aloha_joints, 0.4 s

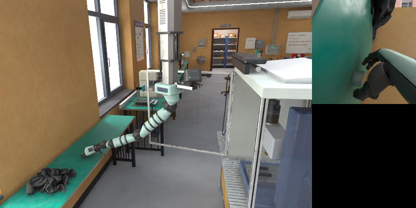R joints 141 40 39 6 -16 -66, -631 -451 807, -81 13 -57, -16 -99 0, 68, tips 15 6 124, 25 92 125, 5 87 126, -11 40 66, -27 38 59. Torso joints 253. Base. Camera 1057 -1261 1825, -66 69 -30, 73 69 -3
[2.452, 0.699, 0.685, 0.096, -0.286, -1.152, 0.71, 0.015, 0.006, 0.124, 0.025, 0.092, 0.125, 0.005, 0.087, 0.126, -0.011, 0.040, 0.066, -0.027, 0.038, 0.059, 0.253, 0.000, 0.000, 0.000]

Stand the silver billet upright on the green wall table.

[2.387, 0.529, 1.121, 0.178, -0.549, -1.189, 0.69, 0.015, 0.006, 0.124, 0.025, 0.088, 0.126, 0.005, 0.087, 0.126, -0.012, 0.040, 0.066, -0.027, 0.038, 0.059, 0.253, 0.000, 0.000, 0.000]
